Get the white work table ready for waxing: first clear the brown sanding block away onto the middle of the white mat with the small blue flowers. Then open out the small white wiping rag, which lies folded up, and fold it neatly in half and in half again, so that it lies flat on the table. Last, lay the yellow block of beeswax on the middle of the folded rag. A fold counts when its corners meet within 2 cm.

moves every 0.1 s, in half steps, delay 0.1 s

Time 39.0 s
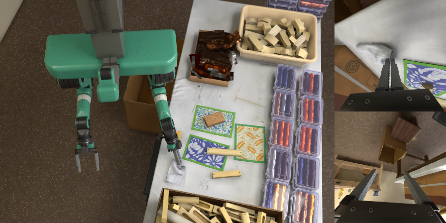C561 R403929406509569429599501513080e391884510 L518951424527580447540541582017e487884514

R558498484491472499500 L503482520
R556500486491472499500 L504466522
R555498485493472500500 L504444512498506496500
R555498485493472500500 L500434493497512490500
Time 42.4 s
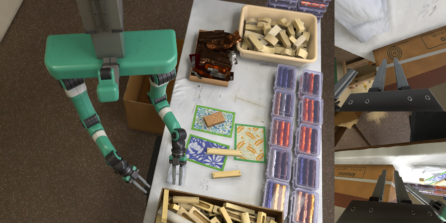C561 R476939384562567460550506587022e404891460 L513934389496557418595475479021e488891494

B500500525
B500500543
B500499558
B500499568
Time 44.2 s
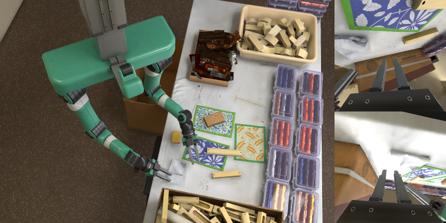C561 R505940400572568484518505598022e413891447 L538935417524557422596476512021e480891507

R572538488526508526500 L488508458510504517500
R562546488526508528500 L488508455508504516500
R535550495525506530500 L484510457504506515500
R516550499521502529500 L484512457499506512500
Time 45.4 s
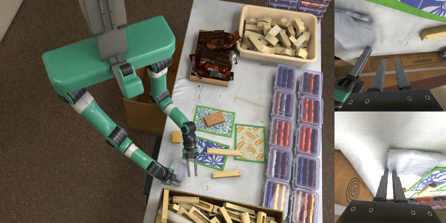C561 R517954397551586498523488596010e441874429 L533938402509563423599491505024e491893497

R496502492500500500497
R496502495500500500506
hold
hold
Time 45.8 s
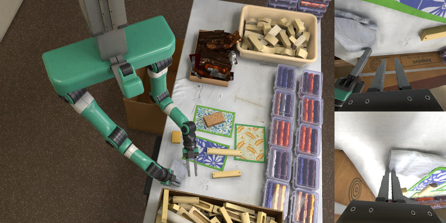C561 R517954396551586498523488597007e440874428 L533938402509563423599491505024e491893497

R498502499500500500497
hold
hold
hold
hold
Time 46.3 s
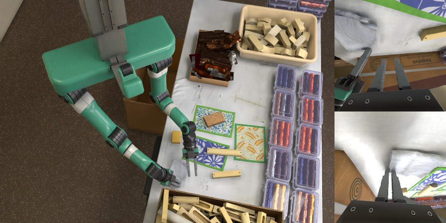C561 R517954395551586498523488596007e440874428 L533938402509563423599491505024e491893497

hold
hold
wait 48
R499500502
R494484505497500490500
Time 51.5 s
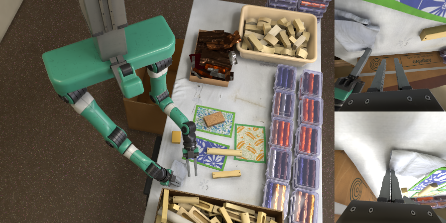C561 R517954395551586498523488596002e440874428 L533938402509563423599491505024e491893497

R489466512495500479500
R481456521491502471500
R474460526484506467500
R471468531481510465500
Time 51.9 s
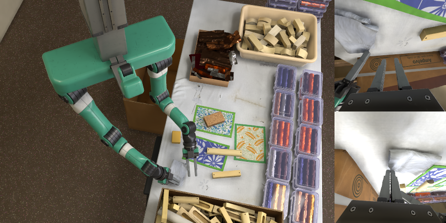C561 R514949398561579495523489597002e427884437 L533938402509563423599491505024e491893497

R467476536478512465500
R463480538477512464500
R465484536477514464500
R468486531480512469500
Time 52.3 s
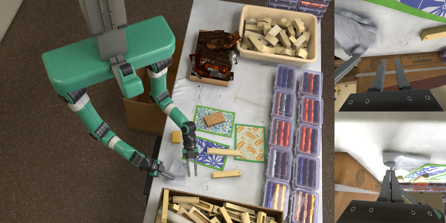C561 R509945403575564480528497596002e411892450 L533938402509563423599491505024e491893497

R481490521488508479500
L500500500
R500498500
hold
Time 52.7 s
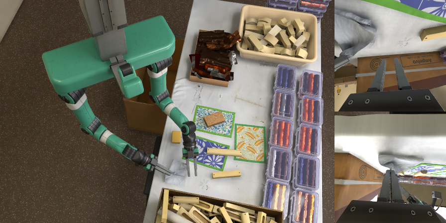C561 R505943407580553473532500595002e405893454 L533938402509563423599491505024e491893497

hold
L460520484502508514500
L426542470507514525500
L420566468512514528500
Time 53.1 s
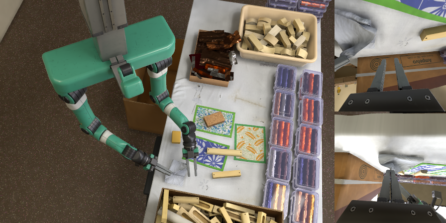C561 R505943407581553473532500595002e405893454 L530940401505564423600495503024e492893496

L446574479514510522500
L476566493511504513500
L493550500
L502526501
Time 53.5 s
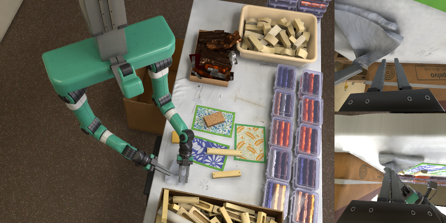C561 R505943407581553473532500595002e405893454 L521952397493569428600507497024e495893491

L506512502500500500494
L508502499
L510502500500500500488
L512502501
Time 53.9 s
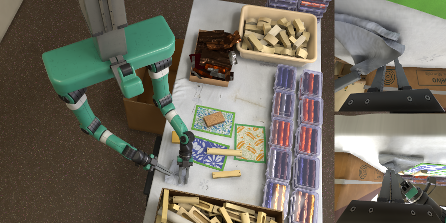C561 R505943407581553473532500595002e405892454 L521954397492569428600508497013e495892490

L512502501501500498494
L512502501501500498494
L509504501501500498503
L506504502
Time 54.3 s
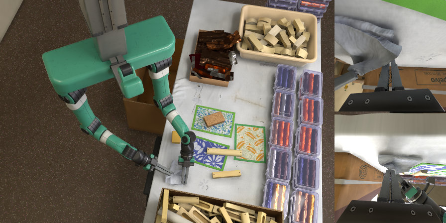C561 R505943407581553473532500595002e405893454 L523954397492569428600508497005e496892490

hold
L502502501502500501497
hold
hold
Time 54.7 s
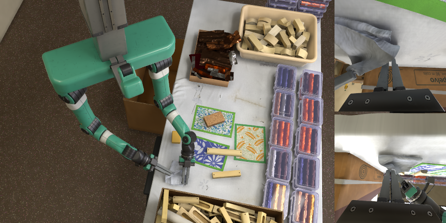C561 R505943407581553473532500595002e405893454 L524954397492569428600508497007e496892489

L500504503501500498500
hold
hold
hold
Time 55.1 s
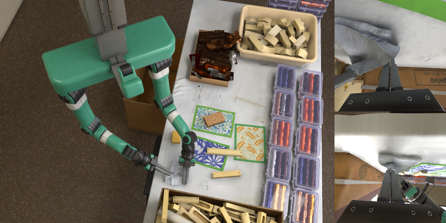C561 R505943407581553473532500595002e405893454 L524954397492569428600508497002e496892489

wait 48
L502486504
L505470506500500497500
L508454506493500495500
L507454505490500493500
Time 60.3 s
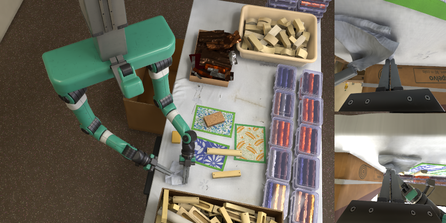C561 R505943407581553473532500595002e405893454 L524950398493568427600507497002e495893491

L506466502
hold
hold
hold
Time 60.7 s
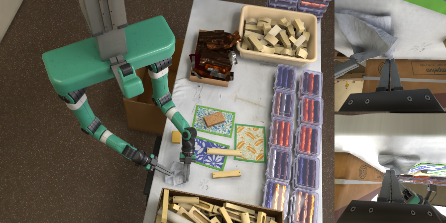C561 R505943407581553473532500595002e405893454 L525945398495566425600504497002e494893493

hold
R499482512500498497500 L509478511500486497500
R498464523499494494500 L519458525501470496500
R497450532497492493500 L525442537499460494500
R497448535499492492500 L527442538495458494500
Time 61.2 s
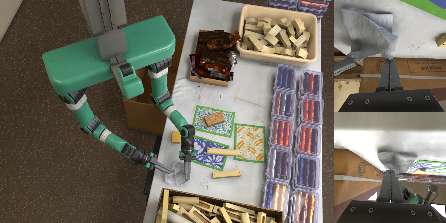C561 R505938410582551475530500596002e403893456 L527940401506566425599502510002e490893498

R499448533497492490500 L529442535491460491500
R497448535497492490500 L530444534489460492500
R496450537497492490500 L529448535485460494500
R498448538497492490500 L532452535483462496500
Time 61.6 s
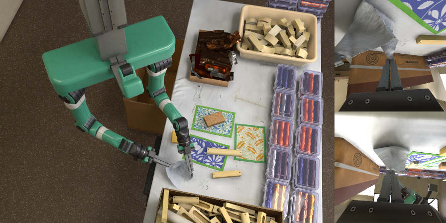C561 R504929416586546478525500597002e398893458 L533930408527561426594499534002e485892506

R497452539497492490500 L535454534481462496500
R494454540498494489500 L537454534481462496500
R493458541498496489500 L541456536480462498500
R490460545498498489500 L547458538481462499500
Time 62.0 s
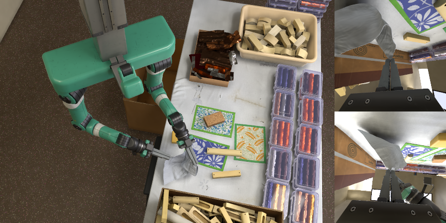C561 R503921423589540480521500598002e393892461 L539921414545552428584503555002e483891513

R491462547498498489500 L550462540480462501500
R490464549498498489500 L554462541480462501500
R488468548498498489500 L556466542480462501500
R487470550498500489500 L557466540483462500500
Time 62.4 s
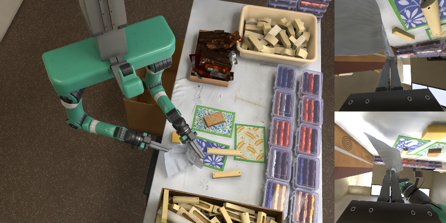C561 R501914431592534481521500598002e386892462 L548915421561544434569511571002e481890515

R486472551498500489500 L557468540480462501500
R487472550498500489500 L554470538483464500500
R492480536 L539480528487474501500
R496492519498498496500
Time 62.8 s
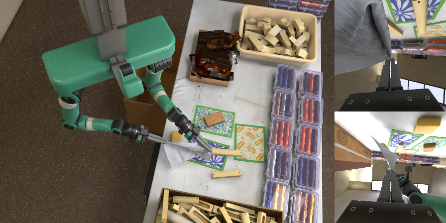C561 R499910440594528480521500598002e380890460 L557910428574538444553519582002e481890515

R499498504
hold
L500500500
hold
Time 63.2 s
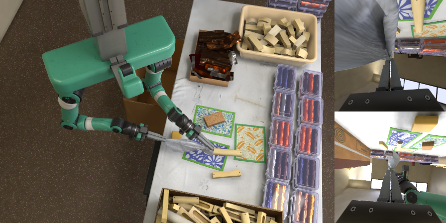C561 R499909440594527481520500598002e380890460 L558909428575537445552520583002e481890515

hold
hold
hold
hold
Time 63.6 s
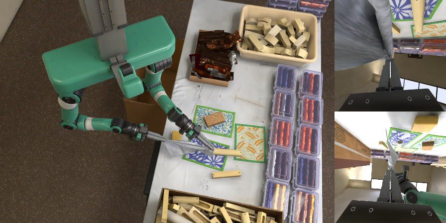C561 R499909440594527481520500598002e380890460 L558909428575537445551520583002e481890515

hold
hold
hold
hold
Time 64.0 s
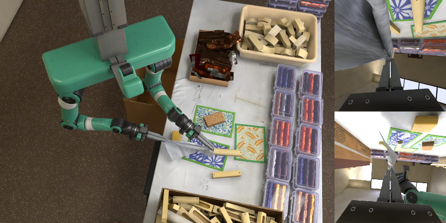C561 R499909440594527481520500598002e380890460 L558909428575537445551520583002e481890515

hold
hold
hold
hold
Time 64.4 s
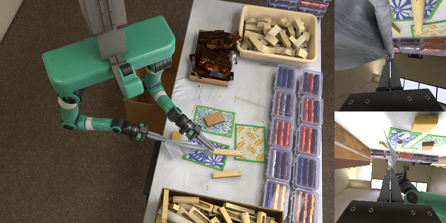C561 R499909440594527481520500598002e380890460 L558909428575537445551520583002e481890515

hold
hold
hold
hold
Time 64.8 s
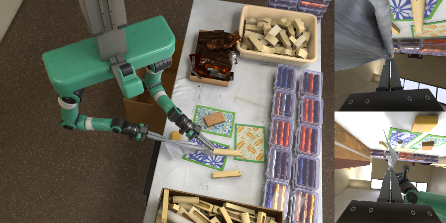C561 R499909440594527481520500598002e380890460 L558909428575537445551520583002e481890515

hold
hold
hold
hold
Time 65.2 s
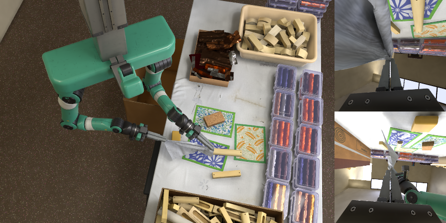C561 R499909440594527481520500598002e380890460 L558909428575537445551520583002e481890515

R495522477 L499510487507500505500
R489542453 L497518476515500510500
R485560431501502506500 L492536453514502512500
R484562425503502510500 L487554432506504512500
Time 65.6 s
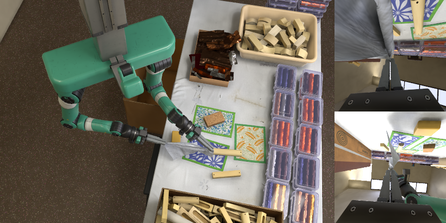C561 R498915434594528481520500598002e381891463 L557912425573544447551517584002e484891511

R484566430502500514500 L483570420501508513500
R482566431503500517500 L483574417506510516500
R484568432503500517500 L482574418512510518500
R484568432505500518500 L483574420518510520500
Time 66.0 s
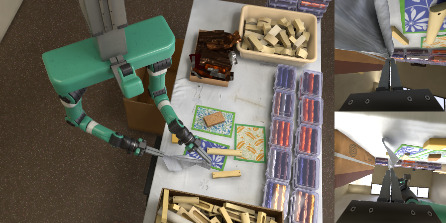C561 R496926422591536481520500598002e388892465 L554924411566551446553519583002e489893501

R483568434505500518500 L483574420521510519500
R483568434503500520500 L482574421522512521500
R483568434503500520500 L482574421525512520500
R485570435503500520500 L484574422525510520500
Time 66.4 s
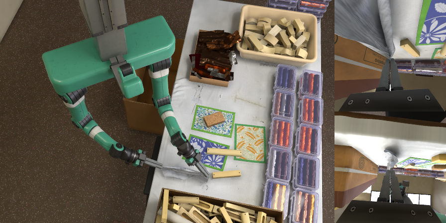C561 R493938411587546482520500598002e396893461 L552937398557565449555515582002e495892486

R485568435505500518500 L484572422527510521500
R483566437505502518500 L483570424529508521500
R486554444502502514500 L485558435531508519500
R488540455 L488542448527504514500
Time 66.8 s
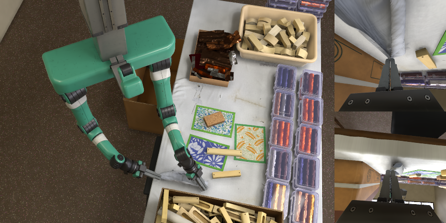C561 R491949400582554483520500598002e403893453 L549949385546579459558508581002e501885466

R491524471 L493524468519502511500
R493512485
L498504496
hold
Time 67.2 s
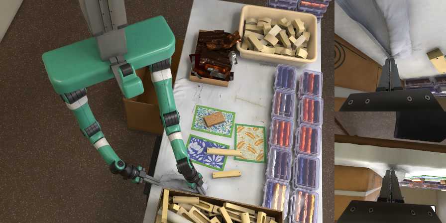C561 R490952396581555483520500598002e405892450 L548952381542584466558504582002e504880456

hold
L501500498500502500520
L500498497
L501494496498502499500
L496482495491500496500
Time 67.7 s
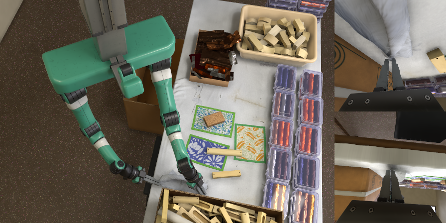C561 R490952397581556483521500598002e405892450 L548952380542584465558504581022e504880456

L490472497482500495500
L484464501475496494500
L480464503473490496500
L476466503472486498500
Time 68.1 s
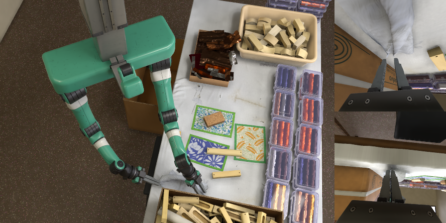C561 R490952396581556483521500598002e405892450 L546946380546577456557513581022e501885464

L473470503474484499500
L480480503483488500500
hold
L498498499497498500500
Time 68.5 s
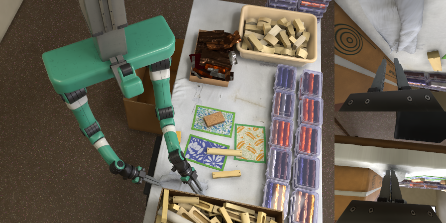C561 R490952396581556483521500598002e405892450 L542942381549572451550522584022e498887469

L500500500
hold
hold
L502506494510510497500
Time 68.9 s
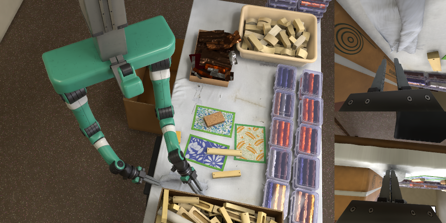C561 R490952396581556483521500598002e405892450 L542942381549572451550523583022e497887469

L505514489517518493500
L506522485527522490500
L506528487529520491500
L504538491531514498500
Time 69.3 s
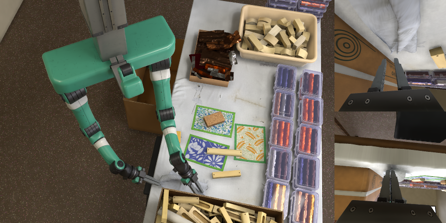C561 R490952396581556483521500598002e405892450 L543945379548575455560509579022e499885464

L501546496532506503500
L500544497528502505500
L498534499519500504500
L500520503510500503500
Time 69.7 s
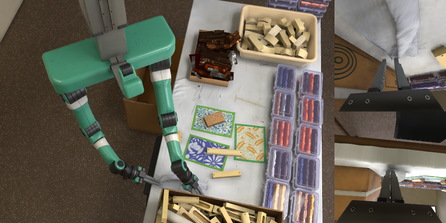C561 R490952396581556483521500598002e405892450 L543953378545583467563497578022e502878453

L502508504503500502495
L504502505502500501500
L502500504500500500491
L502500504
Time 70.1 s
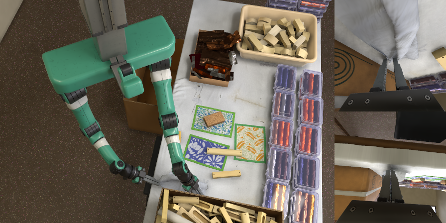C561 R490952396581556483521500598002e405892450 L544954379545584468563496578012e502877452

L502500504500500500494
L503500502500500500494
L503500502500500500506
hold
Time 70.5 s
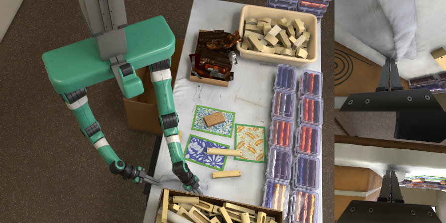C561 R490952396581556483521500598002e405892450 L544954379545584468563496578002e502877452

L500500503500500500495
hold
hold
hold
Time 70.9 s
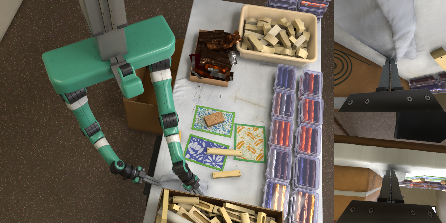C561 R490952396581556483521500598002e405892450 L544954379545584468563496578002e502878453

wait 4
R503470520501500496500 L505484511488498496500
R506440536499500492500 L507464525474498492500
R509416553496498488500 L512442542465496487500
R508414557498498486500 L512428555462496485500
R512412555498500486500 L517412559463494483500
